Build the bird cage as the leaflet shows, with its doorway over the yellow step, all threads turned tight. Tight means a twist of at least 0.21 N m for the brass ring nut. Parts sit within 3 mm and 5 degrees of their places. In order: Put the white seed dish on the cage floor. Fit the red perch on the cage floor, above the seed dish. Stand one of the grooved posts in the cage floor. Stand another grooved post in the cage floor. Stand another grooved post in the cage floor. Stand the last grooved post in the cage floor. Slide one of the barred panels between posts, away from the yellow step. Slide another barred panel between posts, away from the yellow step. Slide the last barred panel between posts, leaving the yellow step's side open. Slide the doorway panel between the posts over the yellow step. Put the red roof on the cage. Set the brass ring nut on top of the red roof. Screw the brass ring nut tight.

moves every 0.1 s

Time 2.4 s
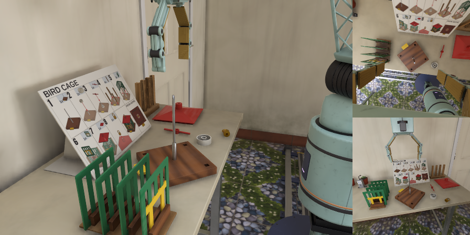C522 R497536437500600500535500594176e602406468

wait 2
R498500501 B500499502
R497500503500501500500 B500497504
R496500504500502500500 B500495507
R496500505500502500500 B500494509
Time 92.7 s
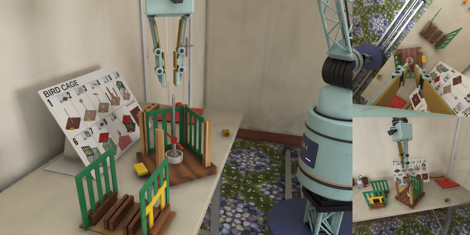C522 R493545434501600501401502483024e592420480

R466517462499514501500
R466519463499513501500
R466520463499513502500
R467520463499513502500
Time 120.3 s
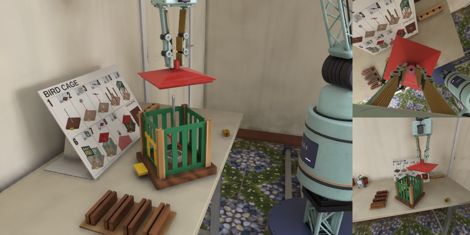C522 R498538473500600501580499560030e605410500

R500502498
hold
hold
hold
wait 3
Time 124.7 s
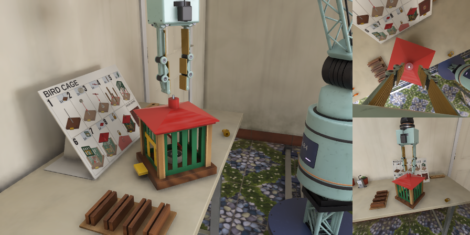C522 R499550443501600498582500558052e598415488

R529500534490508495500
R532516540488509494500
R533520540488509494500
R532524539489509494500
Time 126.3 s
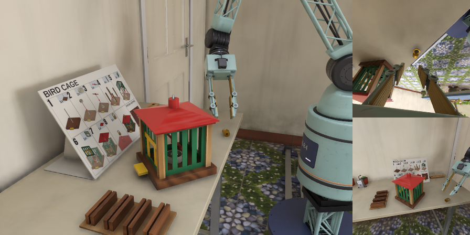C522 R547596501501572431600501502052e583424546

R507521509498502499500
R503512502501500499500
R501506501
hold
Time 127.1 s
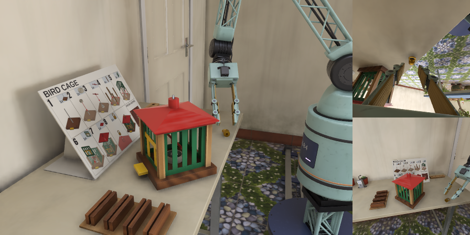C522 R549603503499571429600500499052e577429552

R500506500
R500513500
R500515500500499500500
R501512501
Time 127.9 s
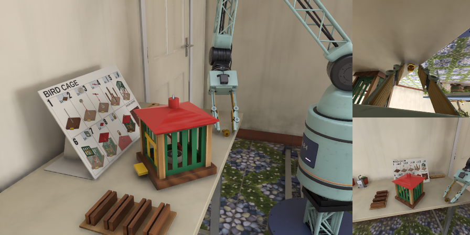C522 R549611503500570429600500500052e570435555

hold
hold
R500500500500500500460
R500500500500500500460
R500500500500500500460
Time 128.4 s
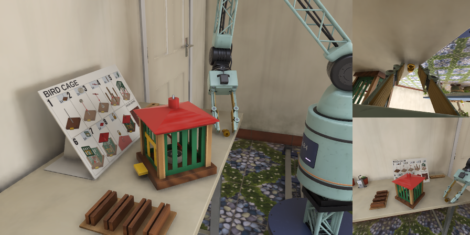C522 R549611503500571429600500500050e570435555

R500500500500500500460
R500500500500500500462
hold
R500494500
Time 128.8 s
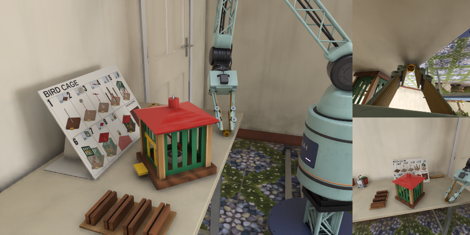C522 R549611503500571429600500500028e570435555

R499483499
R496474495500495505500
R491471489500488512500
R486471484499483518500
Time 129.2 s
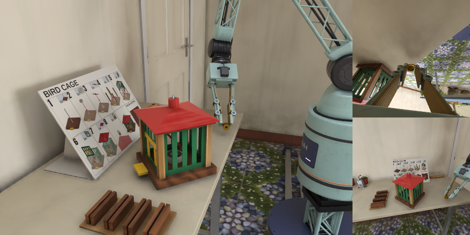C522 R547601501500571430599509509028e578428549

R484473481499480521500
R483475481499479522500
R483475481498480522500
R484474481498480523500
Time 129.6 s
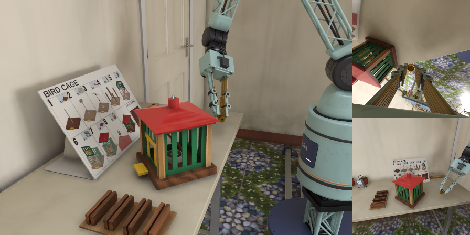C522 R540590493500572431584538539028e585421539

R483474481498480523500
R483475481499479523500
R483475481499479523500
R484475481499480522500
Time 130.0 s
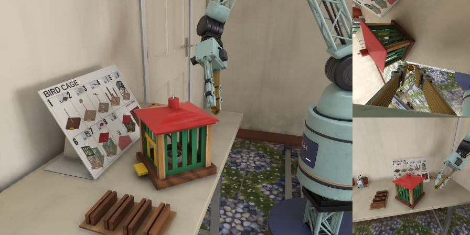C522 R533580486498572430555559559028e592416532

R483475481499480522500
R483475481499480523500
R483475481499480523500
R484475481500480523500
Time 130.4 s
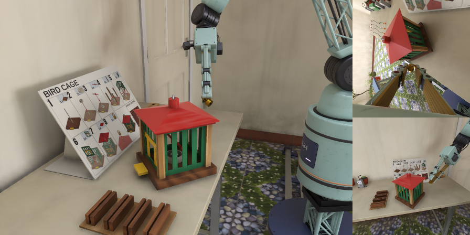C522 R526569477497572430512570571028e598413526

R483475481500479523500
R483475481500479522500
R483476481500480522500
R483476480500480522500
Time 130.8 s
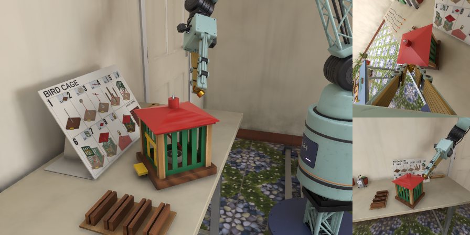C522 R517557468495572431460562567028e602410521

R483477480500479523500
R482478480500479523500
R482479479500480523500
R482481479500480522500
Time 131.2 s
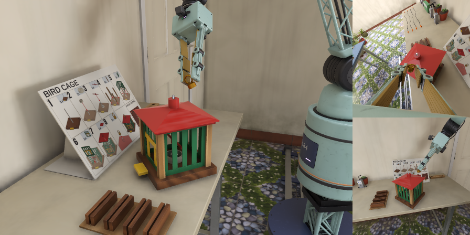C522 R510548459494572431423541549028e604409517

R481485478501480522500
R480491478501480522500
R480497477500481521500
R483504481500486517500
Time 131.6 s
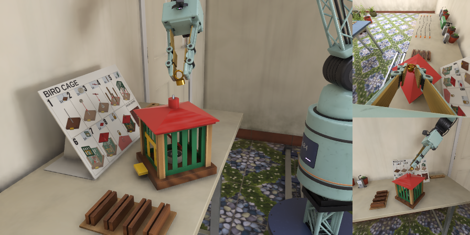C522 R501543450493572431403512522028e601411513

R489510487500491511500
R494510494499496507500
R497506498499499503500
R500502500
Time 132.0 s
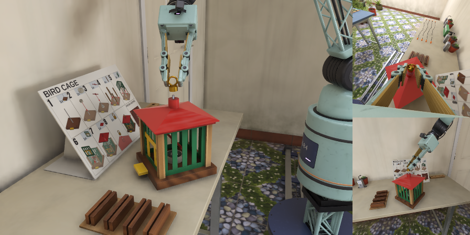C522 R498547446492571430401500512028e597413512

R500501500500500500500
hold
hold
hold
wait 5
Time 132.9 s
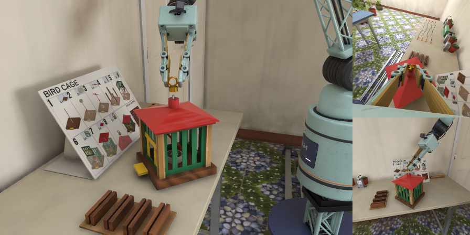C522 R498547446491571430401500512028e597413512

R501503500501500503500
R501506501502500505500
R501506501
R500505501
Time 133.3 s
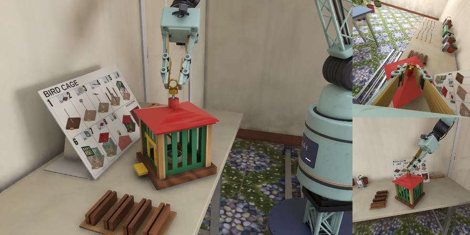C522 R498549446488571431401495512028e598412511

R500505500
R500505500
R500505500
R500504500
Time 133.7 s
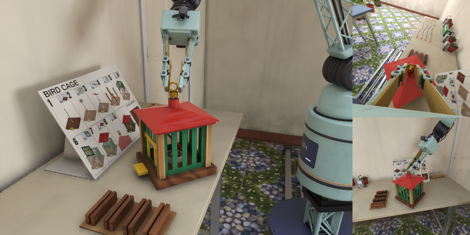C522 R498551446488571431401496512028e596413511

R500503500
hold
hold
R500502500500500500526
hold
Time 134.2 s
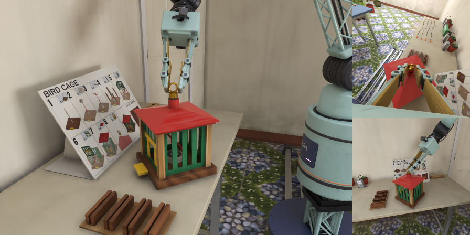C522 R498551446488571430401496512028e596413511

hold
hold
hold
R500499500
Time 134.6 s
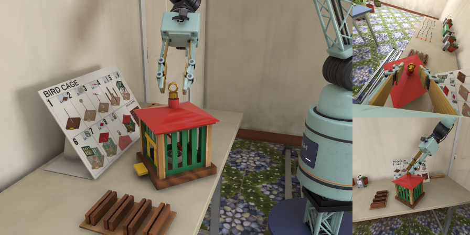C522 R498552446488571431401496512054e596413511

R500499500502497500500
R499498500503492500500
R497497499505487500500
R497496498507483500500
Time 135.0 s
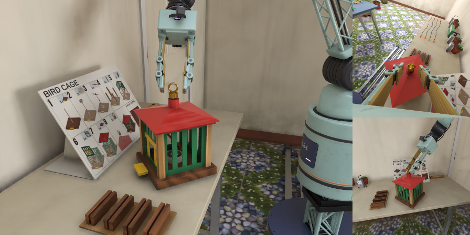C522 R497551446495574433400495502054e593415510

R498496497510480500500
R497497497512479501500
R497496496514477502500
R499496495517475504500
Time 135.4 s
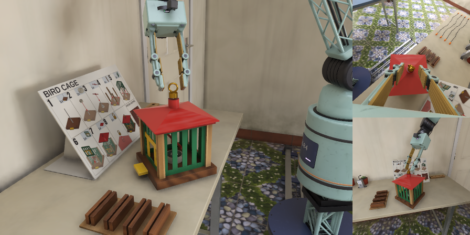C522 R496549445513585448405496469054e586419504

R499498494519472507500
R501498493519469511500
R501501494519468514500
R503503494517467515500
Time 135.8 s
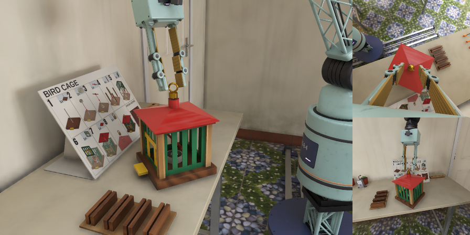C522 R496549443516597481428498431054e587421491

R503506495513465515500
R503509497509463514500
R502510499505466511500
R502510499502471505500
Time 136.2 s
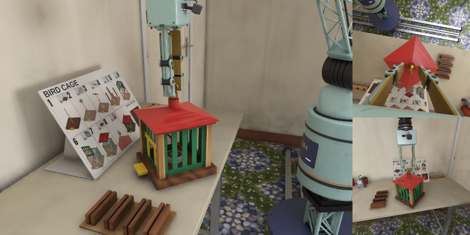C522 R497552441501600499473500404054e594418484

R501508500501481501500
R500504500500492500500
hold
hold
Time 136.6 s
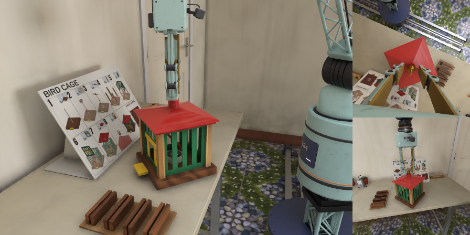C522 R497554441500600500491500400054e594418484

hold
R500500500500500500460
R500500500500500500460
R500500500500500500460
R500500500500500500460
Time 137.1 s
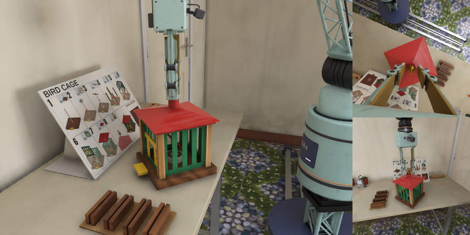C522 R497554441500600500491500400040e594418484

R500500500500500500460
hold
hold
hold
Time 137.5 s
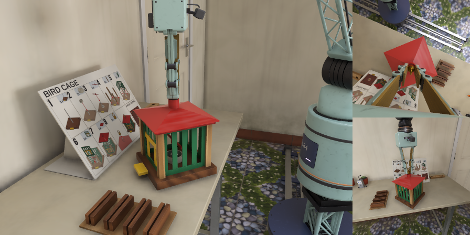C522 R497554441500600500491500400025e594418484

R500500500500509500500
R500500500500525500500
R500500500500536500500
R500500500500539500500
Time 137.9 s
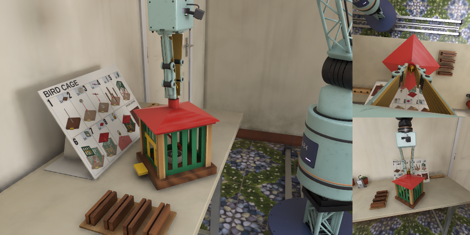C522 R497554441500600500453500412025e594418484

R500500500500539500500
R500500500500539500500
R500500500500539500500
R500500500500539500500
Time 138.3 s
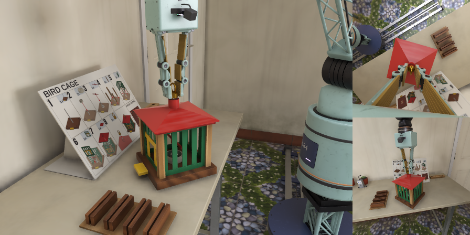C522 R497554441500600500412500453025e594418484

R500500500500539500500
R500500500500539500500
R500500500500539500500
R500500500500539500500
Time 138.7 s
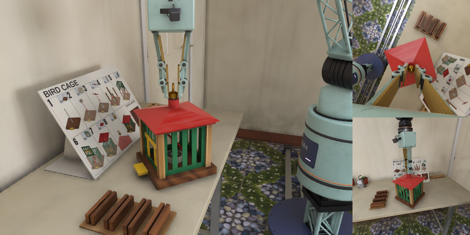C522 R497554441500600500401500511025e594418484

R500500500500539500500
R500500500500539500500
R500500500501539500500
R500500500501539500500
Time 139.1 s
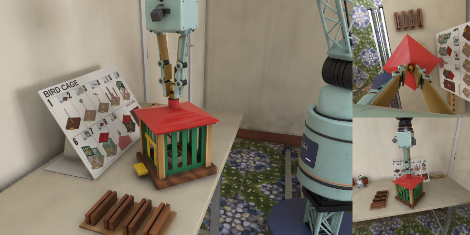C522 R497554441500600500419500559025e594418484

R500500500500539500500
R500500500500539501500
R500500500500539501500
R500500500500539500500
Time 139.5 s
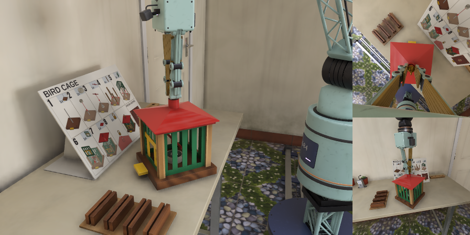C522 R497554441500600500473500596025e594418484

R500500500500539500500
R500500500500539500500
R500500500500539500500
R500500500500540500500
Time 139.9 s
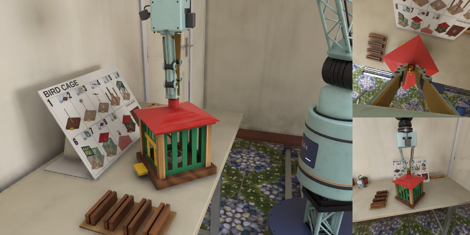C522 R497554441500600500532500595025e594418484

R500501500500539500500
R500501500500539500500
R500501500500539500500
R500501500500539500500
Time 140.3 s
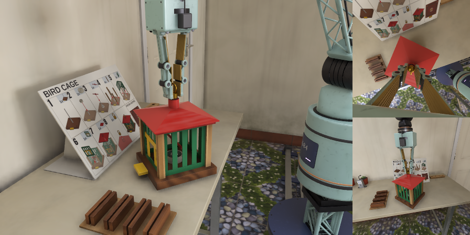C522 R497554441500600500580500560025e594418484

R500501500500539500500
R500501500500539500500
R500501500500539500500
R500501500500539500500
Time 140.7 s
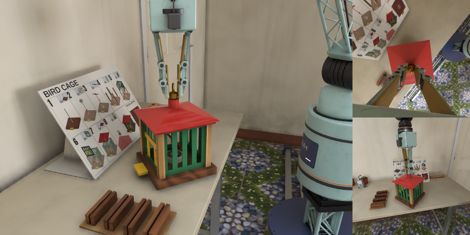C522 R497554441500600500599500513025e594418484

R500501500500539500500
R500501500500539500500
R500501500500540500500
R500501500500540500500
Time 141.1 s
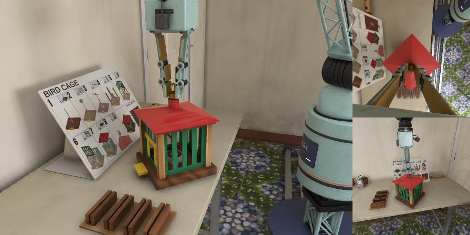C522 R497554441500600500585500448025e594418484

R500501500500535500500
R500501500500529500500
R500501500500520500500
hold
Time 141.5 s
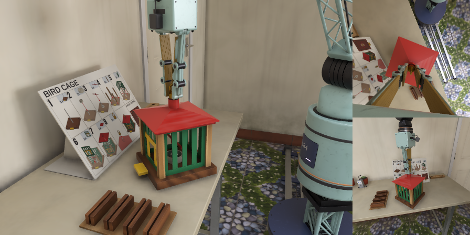C522 R497554441500600500560500420025e594418484

hold
hold
R500501500500500500514
hold
hold
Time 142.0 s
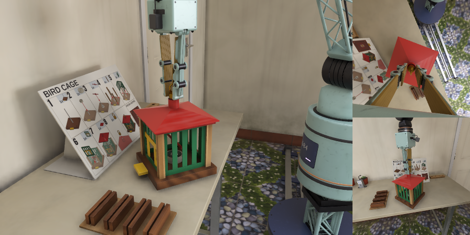C522 R497555441500600500560500420038e594418484

R500500500
hold
hold
R500500500500491500500
R500500500500475500500
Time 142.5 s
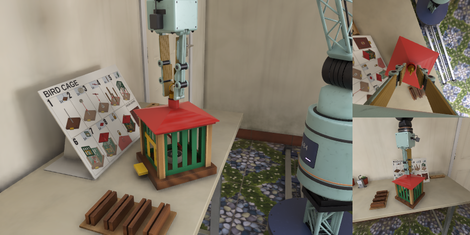C522 R497554441500600500568500426039e594418484

R500500500500464500500
R500500500500461500500
R500500500500461500500
R500500500500461500500
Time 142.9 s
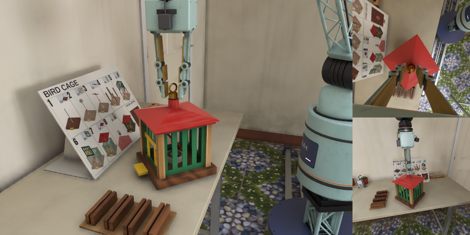C522 R497554441500600500595500469039e594418484

R500500500500461500500
R500500500500461500500
R500500500500461500500
R500500500500461500500
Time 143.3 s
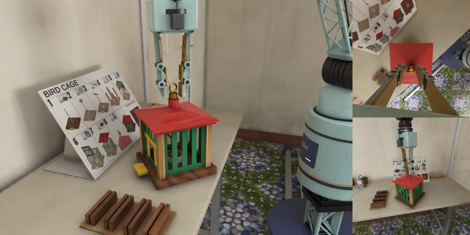C522 R497554441500600500594500535039e594418484

R500500500500461500500
R500499500500461500500
R500499500500461500500
R500500500500460500500
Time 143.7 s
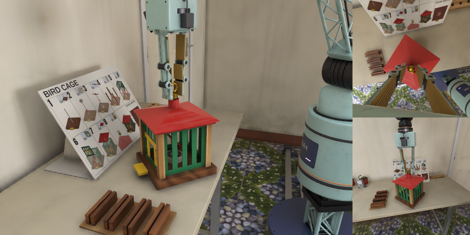C522 R497554441500600500557500582039e594418484

R500501500500461500500
R500500500500461500500
R500500500500461500500
R500500500500461500500
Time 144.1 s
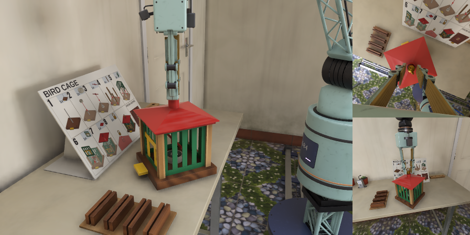C522 R497554441500600500501500600039e594418484

R500500500500461500500
R500499500500461500500
R500500500500461500500
R500500500500461500500
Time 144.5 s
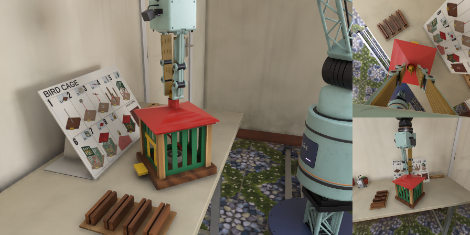C522 R497554441500600500445500583039e594418484

R500500500500461500500
R500500500500461500500
R500500500500461500500
R500500500500461500500
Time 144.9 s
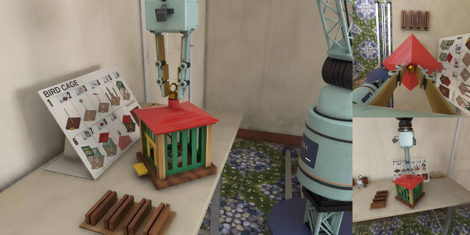C522 R497554441500600500407500538039e594418484

R500500500500461500500
R500500500500461500500
R500500500500461500500
R500500500500461500500
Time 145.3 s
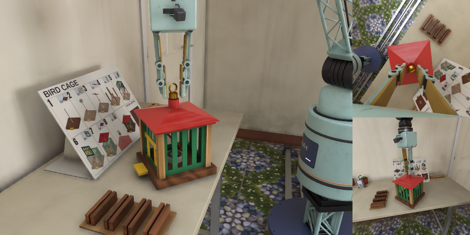C522 R497554441500600500402500479039e594418484

R500500500500461500500
R500500500500461500500
R500499500500461500500
R500500500500461500500
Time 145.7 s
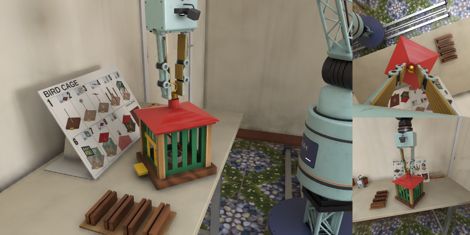C522 R497554441500600500431500428039e594418484

R500500500500465500500
R500500500500471500500
R500500500500480500500
hold
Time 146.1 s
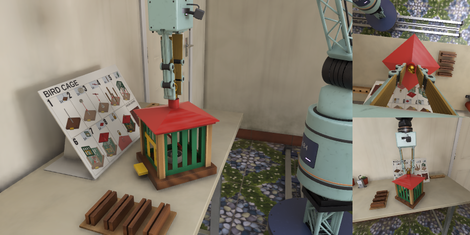C522 R497554441500600500461500408039e594418484

hold
hold
R500500500500500500461
hold
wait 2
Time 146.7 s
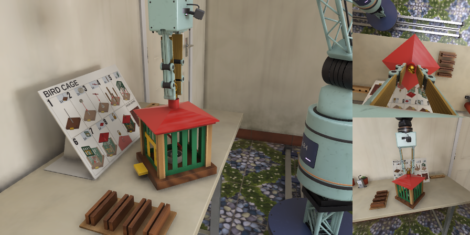C522 R497554441500600500463500407039e594418484

hold
hold
hold
hold
